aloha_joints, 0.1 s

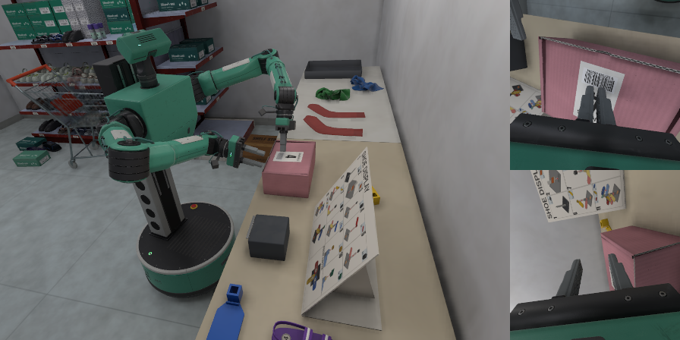R joints 105 36 -116 132 8 -80 19, 593 -89 946, 95 17 -25, -24 -5 -97, 40. L joints 106 34 -105 97 112 -59 67, 623 59 912, 8 -42 -90, -16 89 -43, 6. Torso joints 496. Base. Camera 1031 -920 1524, -41 73 -55, 90 43 -9
[1.850, 0.591, -1.832, 1.685, 1.950, -1.026, 1.177, 0.05, 1.825, 0.627, -2.027, 2.310, 0.145, -1.393, 0.328, 0.37, 0.496, 0.000, 0.000, 0.000]

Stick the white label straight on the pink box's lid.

[1.897, 0.659, -1.820, 1.710, 1.995, -1.080, 1.138, 0.24, 1.826, 0.626, -2.026, 2.311, 0.146, -1.394, 0.328, 0.37, 0.496, 0.000, 0.000, 0.000]
